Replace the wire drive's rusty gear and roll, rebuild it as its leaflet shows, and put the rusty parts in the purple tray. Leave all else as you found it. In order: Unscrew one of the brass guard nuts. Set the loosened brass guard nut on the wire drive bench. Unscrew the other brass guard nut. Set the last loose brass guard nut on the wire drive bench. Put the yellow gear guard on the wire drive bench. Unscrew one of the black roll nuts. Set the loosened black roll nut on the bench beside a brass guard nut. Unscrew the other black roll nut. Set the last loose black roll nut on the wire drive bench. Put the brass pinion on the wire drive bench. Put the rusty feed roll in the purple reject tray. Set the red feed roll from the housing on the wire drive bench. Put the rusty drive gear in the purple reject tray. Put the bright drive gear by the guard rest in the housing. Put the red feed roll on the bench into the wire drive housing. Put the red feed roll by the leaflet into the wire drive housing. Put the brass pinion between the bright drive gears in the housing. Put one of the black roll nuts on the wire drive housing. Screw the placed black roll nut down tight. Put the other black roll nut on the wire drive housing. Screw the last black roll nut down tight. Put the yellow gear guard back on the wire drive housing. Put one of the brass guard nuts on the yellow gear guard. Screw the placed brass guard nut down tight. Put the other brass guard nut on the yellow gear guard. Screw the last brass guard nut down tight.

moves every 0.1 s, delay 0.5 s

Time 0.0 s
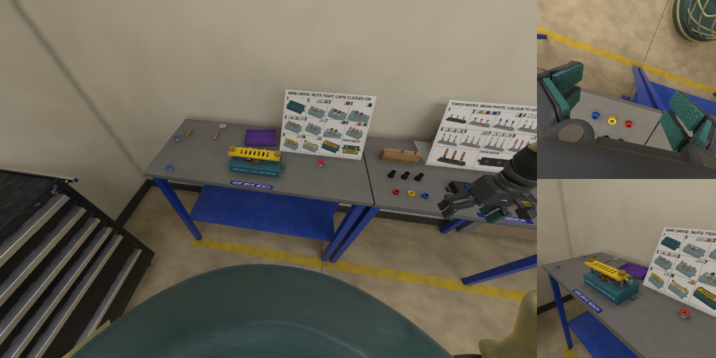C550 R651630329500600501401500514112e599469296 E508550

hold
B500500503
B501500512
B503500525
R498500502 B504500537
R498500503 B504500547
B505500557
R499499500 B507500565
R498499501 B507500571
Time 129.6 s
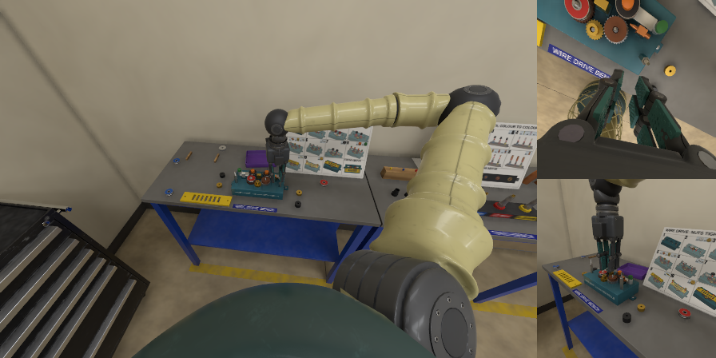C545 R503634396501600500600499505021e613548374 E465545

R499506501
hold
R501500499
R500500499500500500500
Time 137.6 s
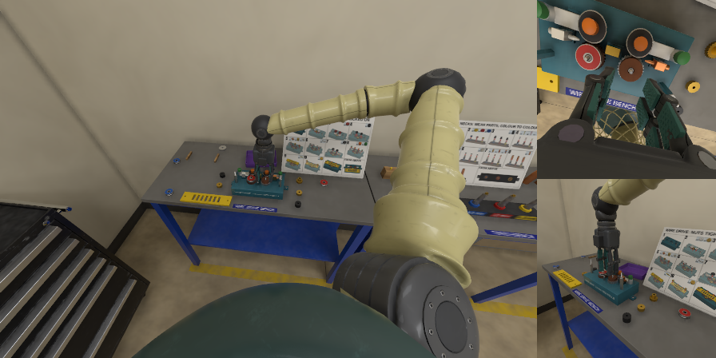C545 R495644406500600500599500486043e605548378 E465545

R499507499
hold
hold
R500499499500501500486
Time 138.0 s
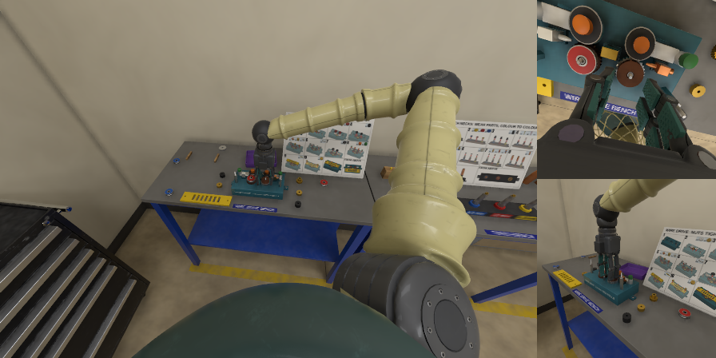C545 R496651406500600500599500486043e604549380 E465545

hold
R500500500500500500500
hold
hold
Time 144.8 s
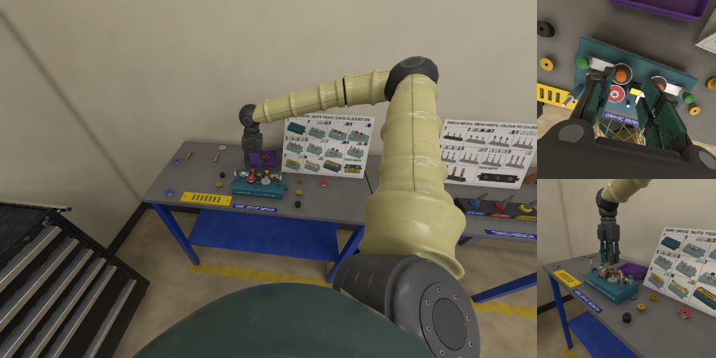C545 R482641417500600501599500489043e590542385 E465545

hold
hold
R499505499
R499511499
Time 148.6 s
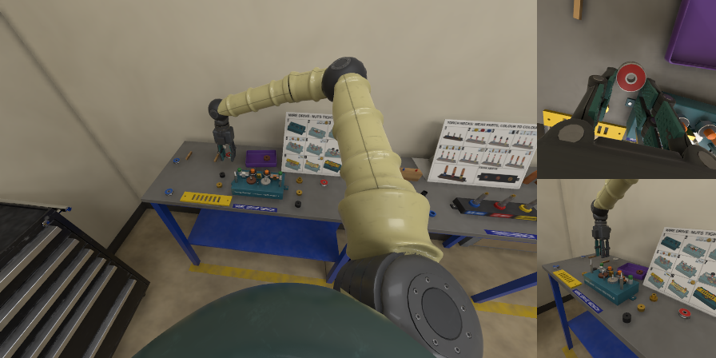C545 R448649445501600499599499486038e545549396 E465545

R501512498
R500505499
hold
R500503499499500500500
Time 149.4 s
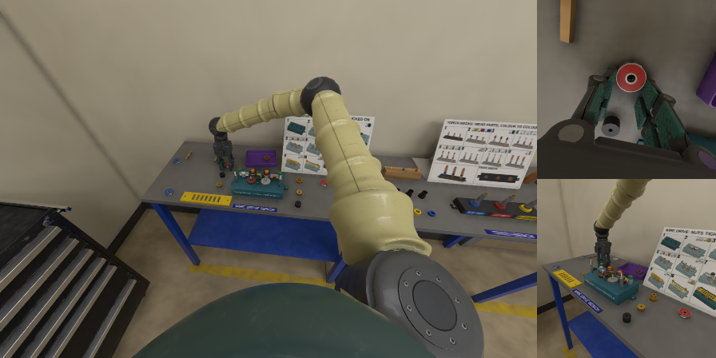C545 R444668450500600501599500486038e538558398 E465545

hold
hold
hold
hold
R500499500
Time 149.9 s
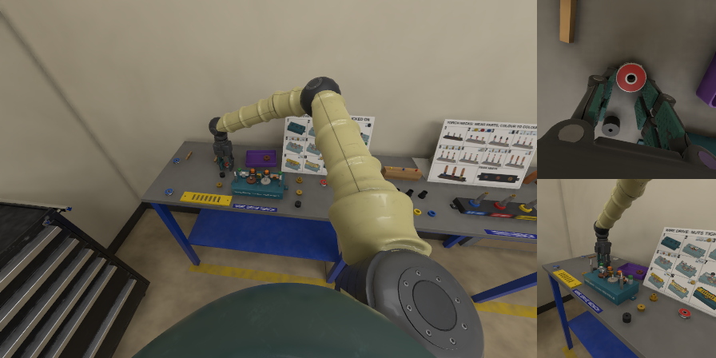C545 R444668450500600500599500486051e538558398 E465545

R500491500e504499500
R500480499
R501469498
R503463495
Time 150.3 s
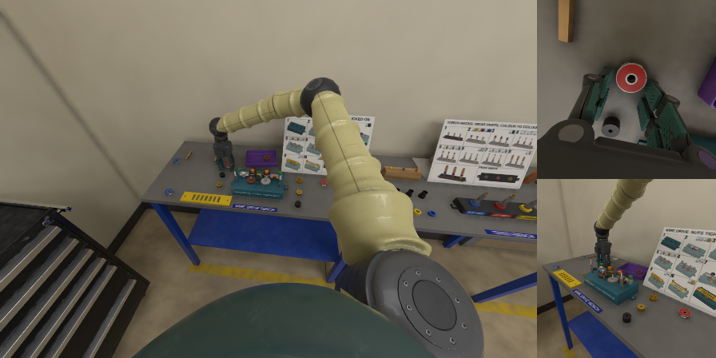C545 R444668450500600500599500486043e538558398 E465545

R509459489e520478496
R516459481e530476494
R523463474e536477493
R526468469500500500469e539477491
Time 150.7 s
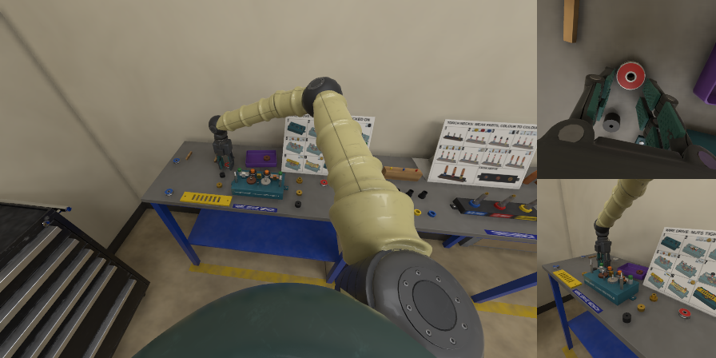C545 R444663450500600499599500486043e540555397 E465545

R529474465e541481490
R531479463e542486489
R532485462499500499500e541491489
R533491461e540495489
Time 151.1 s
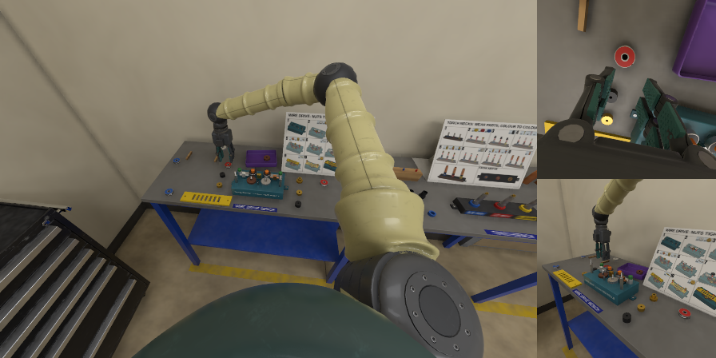C545 R449646444500600500599500486043e553544395 E465545

R532498462e539499489
R530505463e535504490
R525514470
R518520479
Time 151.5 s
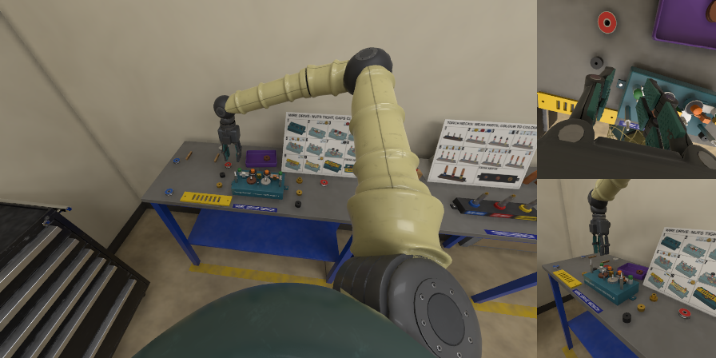C545 R462635429499600501599501486041e571538390 E465545

R509521488
R503516494
R501508498
hold
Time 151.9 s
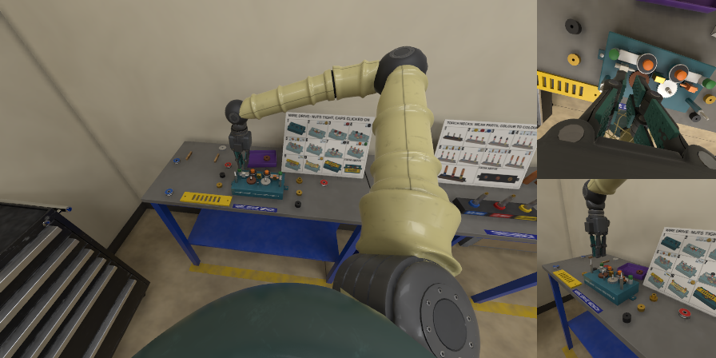C545 R475636413499600500599501486012e586539386 E465545

hold
hold
R500505506
R501510511
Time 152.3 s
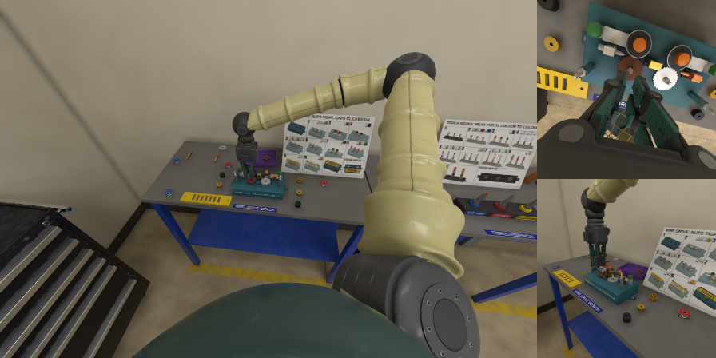C545 R479644408500600500599500486012e588541385 E465545

R501512512
R501512510e498508503
R501510508
R501506506
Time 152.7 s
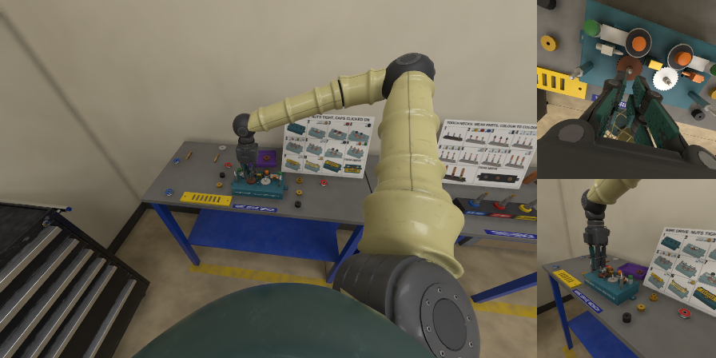C545 R479644409500600500599500486012e587541386 E465545

R500503505
R500501504
hold
R500499499
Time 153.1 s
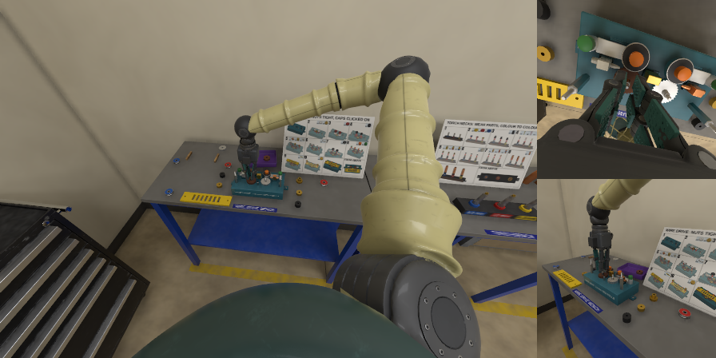C545 R480649414500600499599500486012e586544387 E465545

R498499491
R497499483
R497499481
R498499484
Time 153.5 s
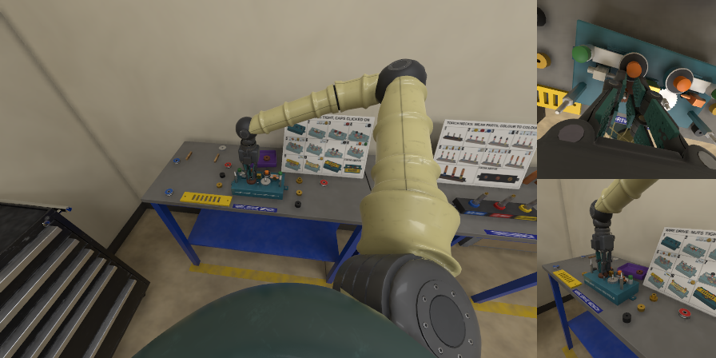C545 R480651416500600499599500486012e586544387 E465545

R499500491
hold
hold
hold
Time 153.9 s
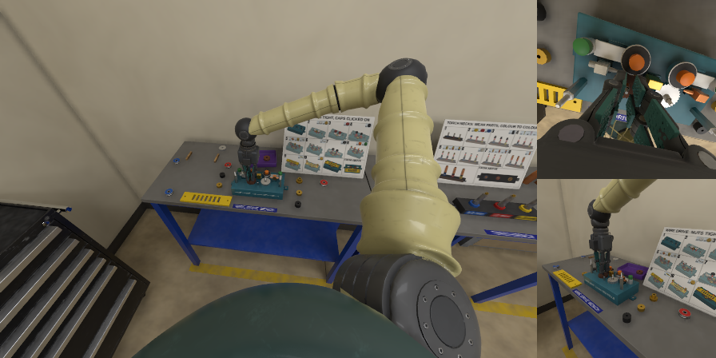C545 R479650411500600500599500486012e586543387 E465545

R499499500500500500537
hold
hold
R500500499
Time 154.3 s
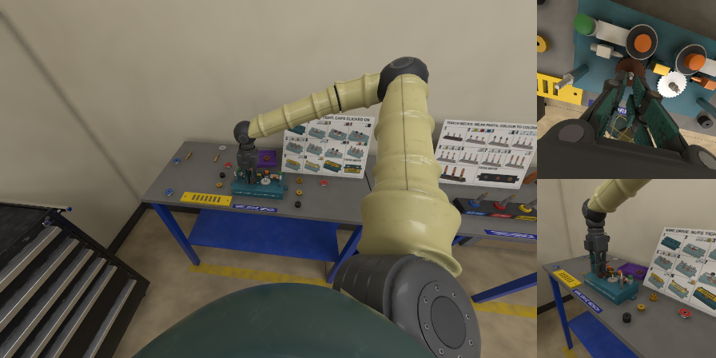C545 R479651408500600500599500486012e586543387 E465545

R500501499
R500506499
R500512500e499506502
R500513500e497509503
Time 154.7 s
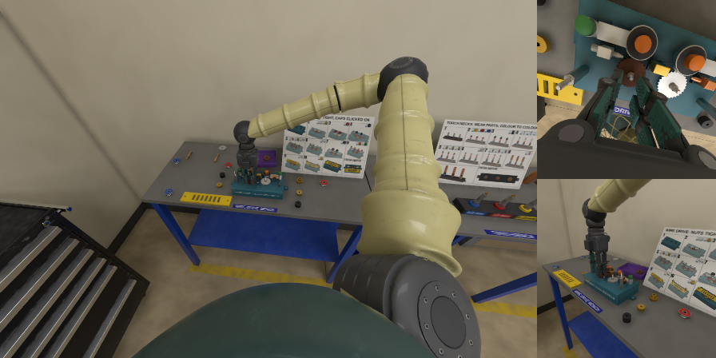C545 R479650408500600500599500486046e586543387 E465545

R500512499
R499506499
hold
hold
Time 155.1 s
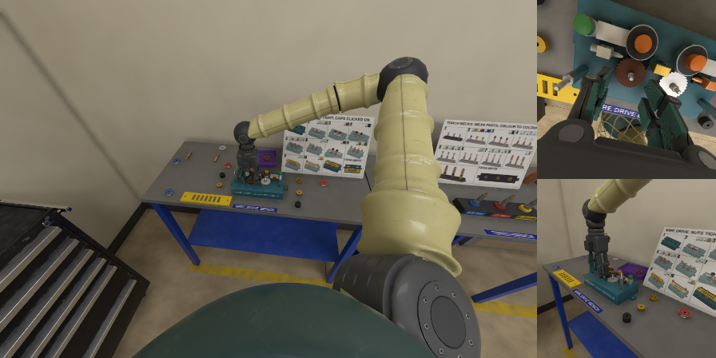C545 R479652408500600500599500486049e585544387 E465545

R500500499500500500486
hold
hold
hold
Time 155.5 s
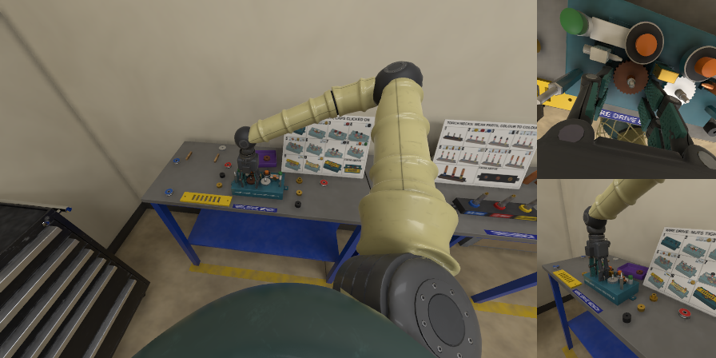C545 R479656408500600500599500486049e584546388 E465545

hold
hold
R500498499
R499497499
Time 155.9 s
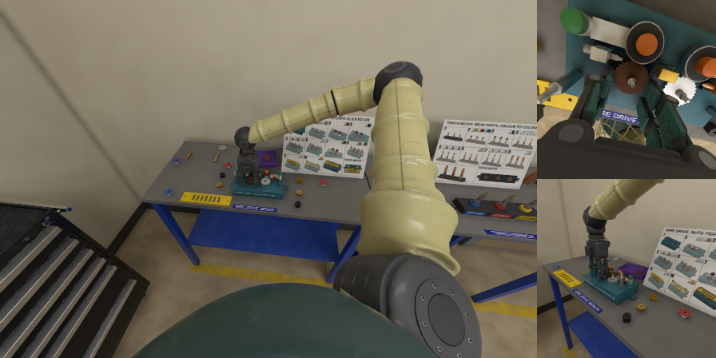C545 R479656408500600500599500486044e584546388 E465545

R499496499
R499495498
hold
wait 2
R500491499
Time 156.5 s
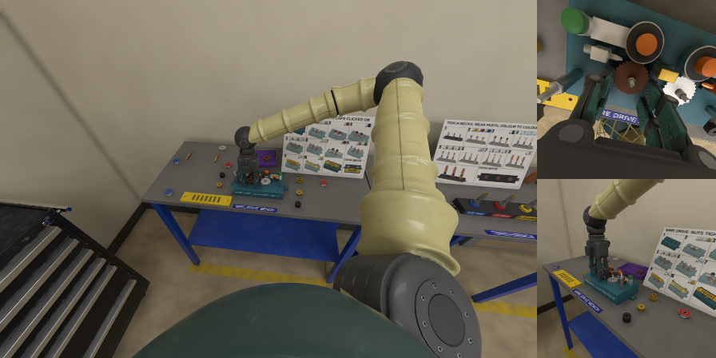C545 R479656408500600499599500486044e584546388 E465545

R500484499
R499481499
R499482499
R499482501
R500483505500499500500e505497497
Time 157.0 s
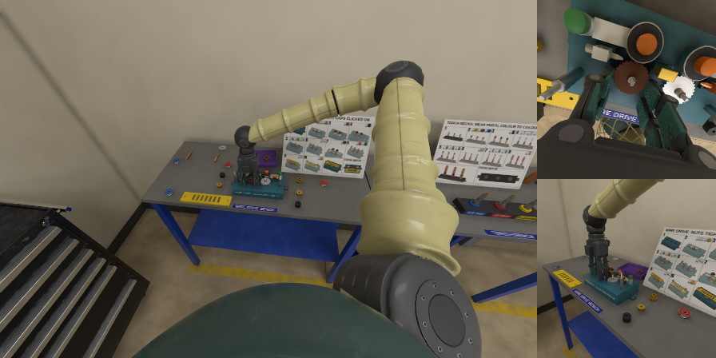C545 R479655408500600500599500487044e585545387 E465545

R501486516500498500500e502501499
R501489528500497500500
R501493539500497500500
R502498546501496500500
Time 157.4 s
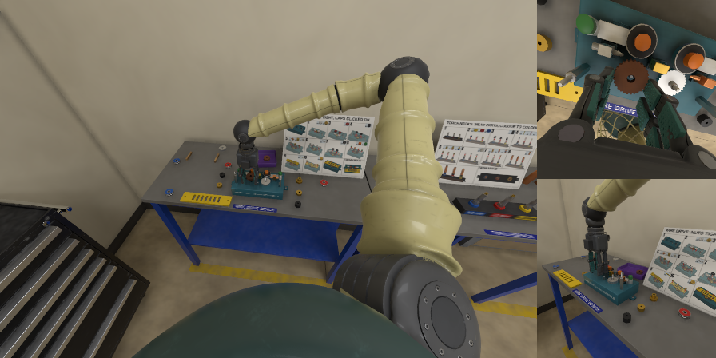C545 R479647408500600500599500486044e587542386 E465545

R502501549501496500500e488506506
R502504549501496500500e487509507
R502507549501495500500e483509508
R502511548501495500500e482510508
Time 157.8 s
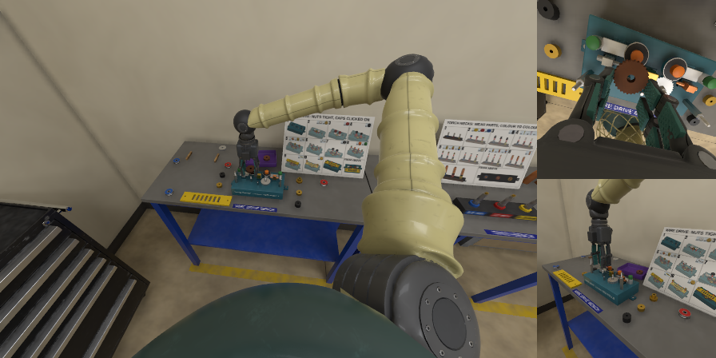C545 R479642417500600499599500490044e586541386 E465545

R501516545501496500500e480513509
R502519543501496500500
R501522533501496500500
R501523523502497500500
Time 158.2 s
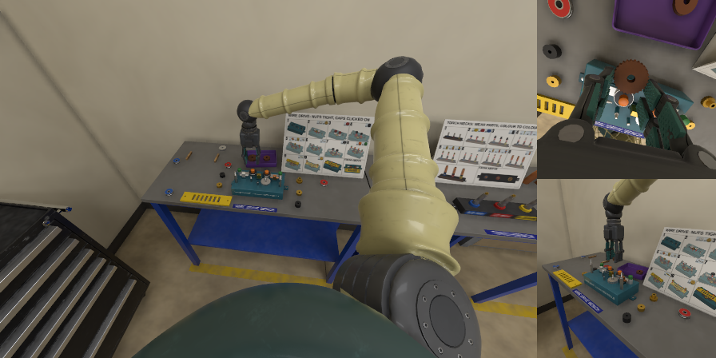C545 R481643438500600499600500496044e580545389 E465545

R500520512502498500500
R500514504
R499507500501499501500
hold
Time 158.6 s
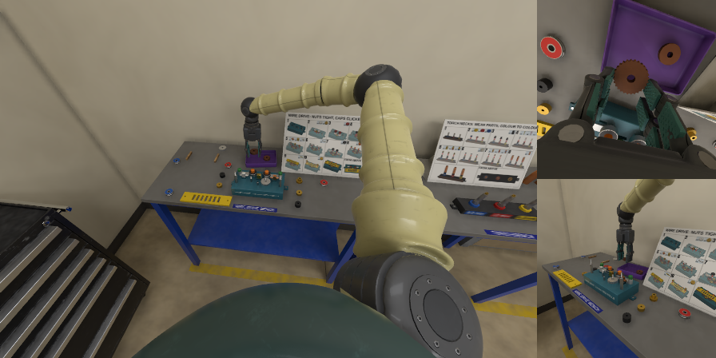C545 R482650458500600498600500502044e571551393 E465545

R500499499500500500500
hold
R499500499
R500505501500503500500
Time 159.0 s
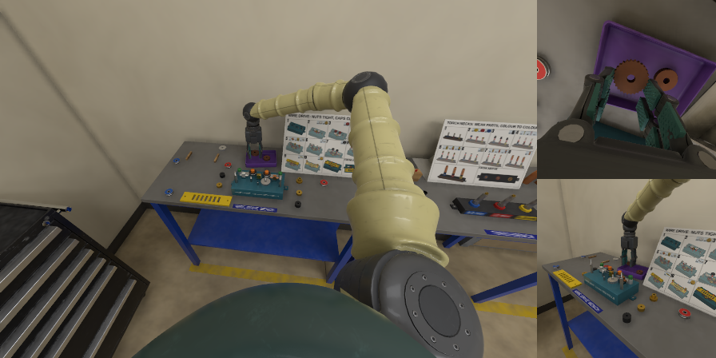C545 R482658463500600500600500505044e568554394 E465545

R501511503500505500500e497508502
R501517502500504500500e497510502
R500519500e497510502
R499515499
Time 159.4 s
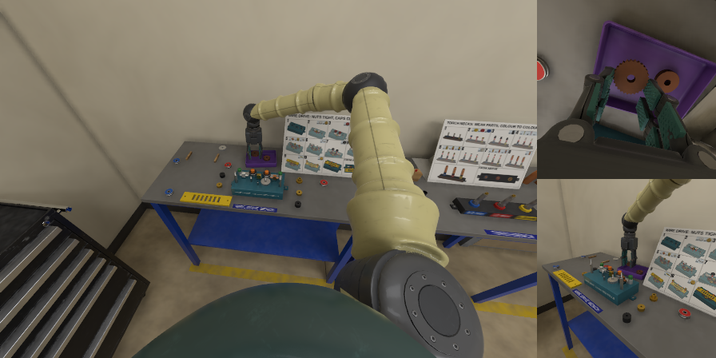C545 R482659463500600500600500505044e568554394 E465545

R499510499
R500504499
hold
hold
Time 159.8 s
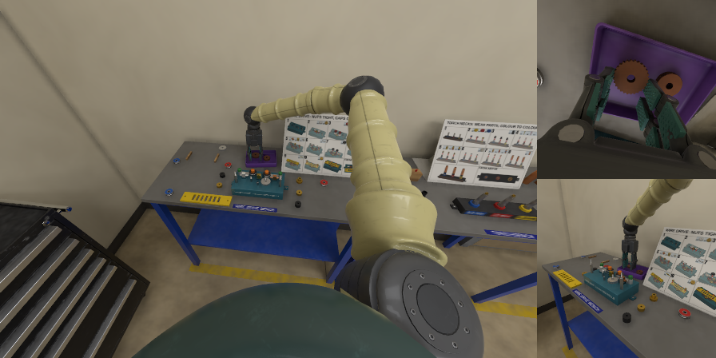C545 R482664464500600499600500500044e567558395 E465545

R500503499500500500514
R500503499500500500505
hold
hold
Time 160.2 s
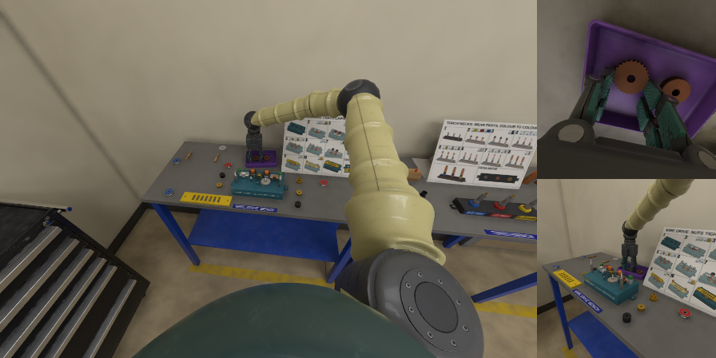C545 R482668464500600500600500500044e566559396 E465545

hold
hold
R500500500
R500491500
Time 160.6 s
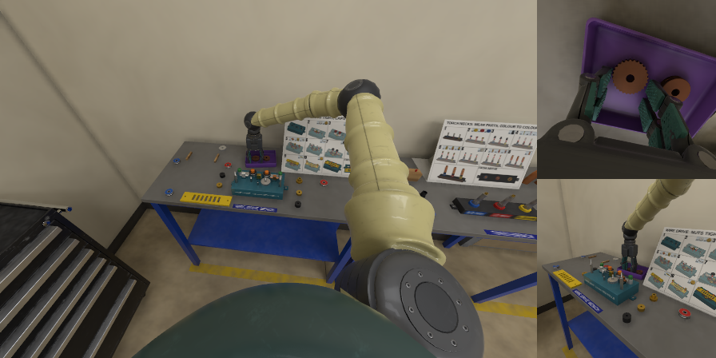C545 R482668464500600500600500500055e566559395 E465545

R500481500
R498474500500502500500
R495476500500506500500
R484482504500515500500e487495502
R472490509499524499500e471500505
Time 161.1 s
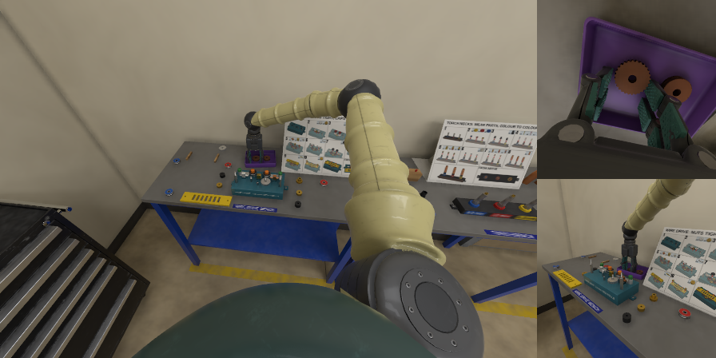C545 R482668464500600500600500500049e567558395 E465545

R460495514499533499500e456500506
R452498516500540499510e446503506
R449500516501543499500
R448503516501543500500
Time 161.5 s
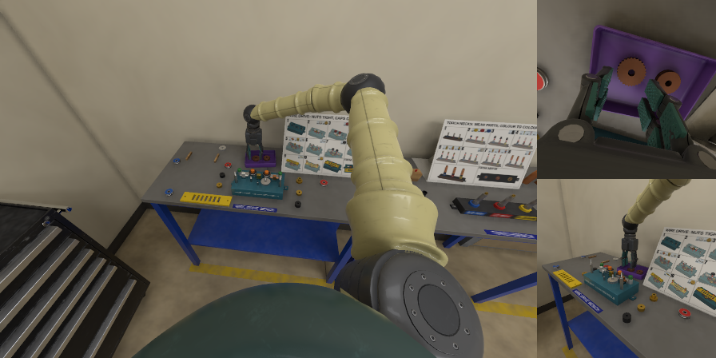C545 R481658464500600500600500493049e565554395 E465545

R450505517501542500500
R451506516501541499500e439518496
R456506514501537499500e446522494
R463507511501531500500
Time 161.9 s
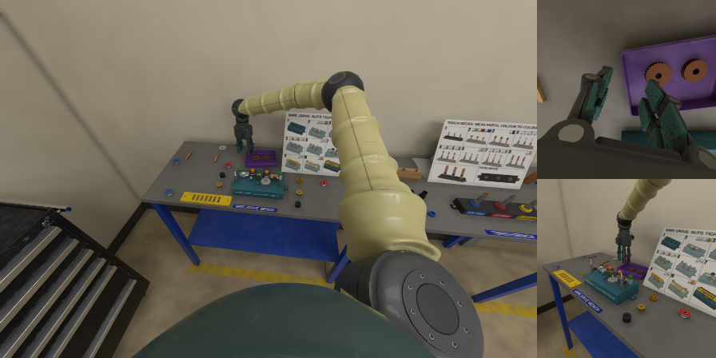C545 R463656471500600499582499443054e543555397 E465545

R473506508501522500500
R483505506502514500500
R492502503501507500500
hold
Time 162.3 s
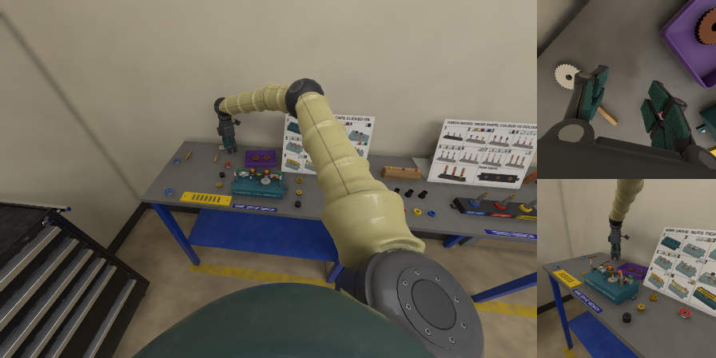C545 R442658478500600499534499406059e517563396 E465545

R500500500501500500500
R502500500501500500500
hold
R500499500
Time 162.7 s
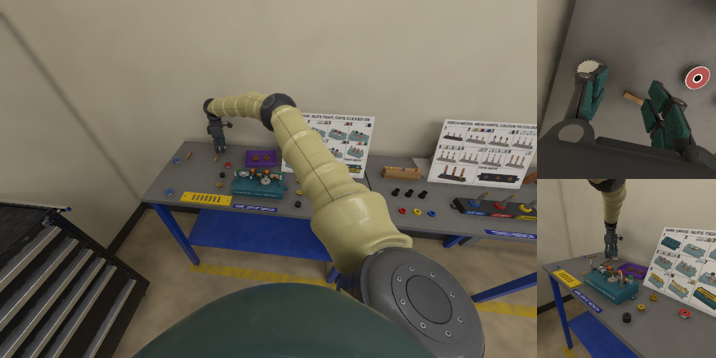C545 R432660481500600499504499400059e505569393 E465545

hold
hold
B501500500
B508500500
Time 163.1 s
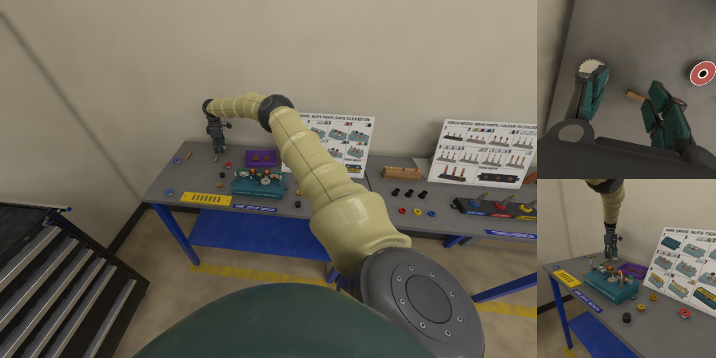C545 R432660482500600500503500400059e506568394 E465545

B519500500
B525500500
B522500500
B512500499
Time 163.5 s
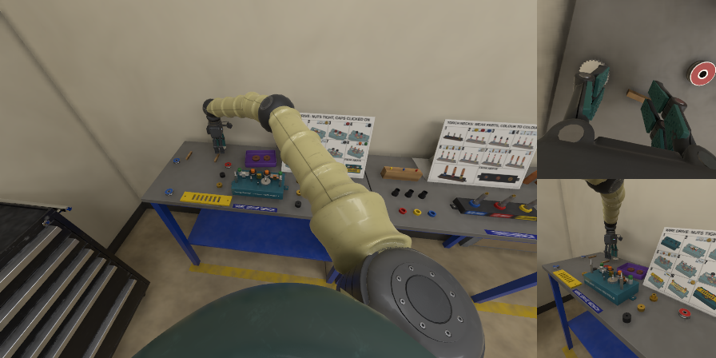C545 R432660482500600500504500400059e506568394 E465545

hold
hold
hold
hold
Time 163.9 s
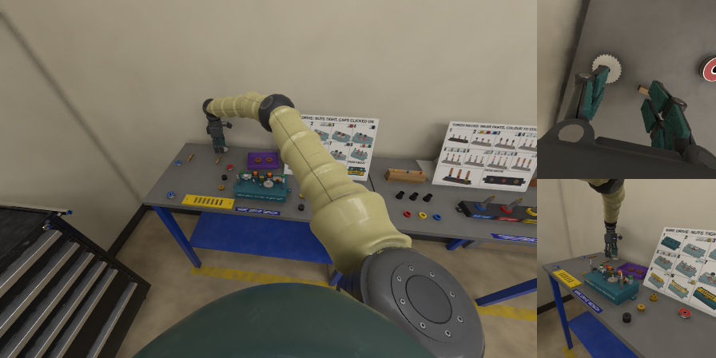C545 R432661481500600500504500400059e506568393 E465545

hold
hold
R501496498
hold
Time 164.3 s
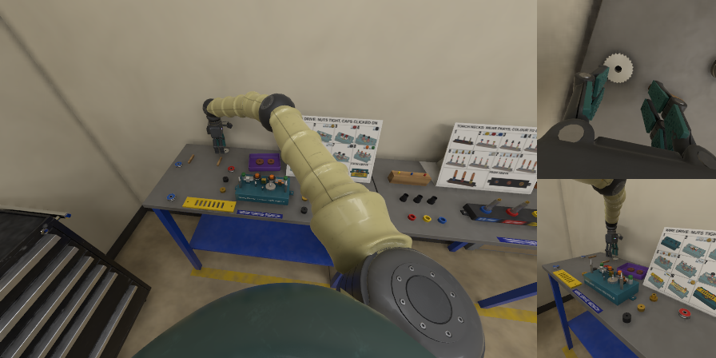C545 R431659482500600500504500400059e505568395 E465545

hold
R499503508500502500500
R499505514500504500500
R498510512500504500500
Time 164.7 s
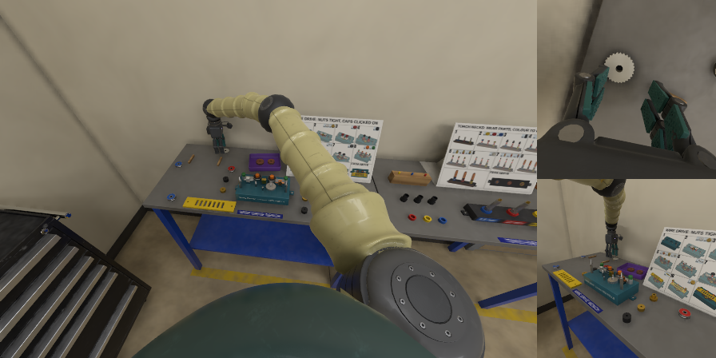C545 R432660482500600500504500400059e505568394 E465545

R499515507
R500515503501501500500
R501512501501501500476
R499506500
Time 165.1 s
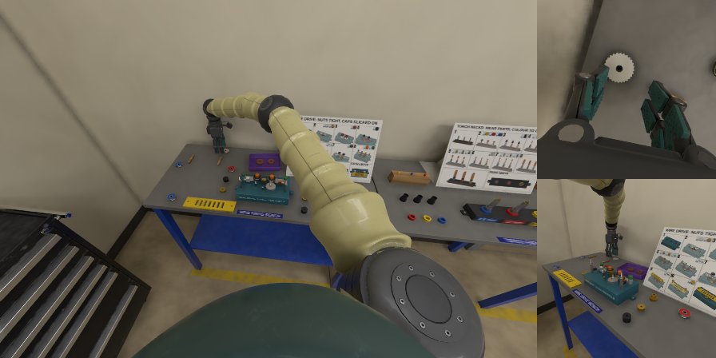C545 R431661484500600500502500400059e501573392 E465545

R499502499500500500500
hold
hold
hold
